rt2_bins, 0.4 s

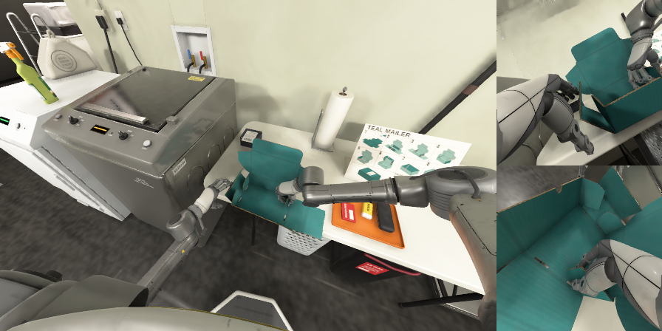R 594 -89 766, 10 -25 -96, 24 95 -22, 0, tips 17 41 134, 23 56 131, 4 52 125, -11 105 133. L 540 205 814, 65 -37 -67, -65 18 -74, 102, tips 9 7 134, 25 -112 135, 6 -111 135, -11 -111 132. Base. Head 11 46. Camera 132 16 1467, 68 13 -72, 19 -98 0

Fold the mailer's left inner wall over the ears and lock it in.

0 128 128 128 128 128 128 255 128 128 128 128 128 128 128 128 128 128 128 128 125 124 128 111 153 156 48 128 123 128 127 133 128 128 133 128 128 133 128 128 128 128 128 128
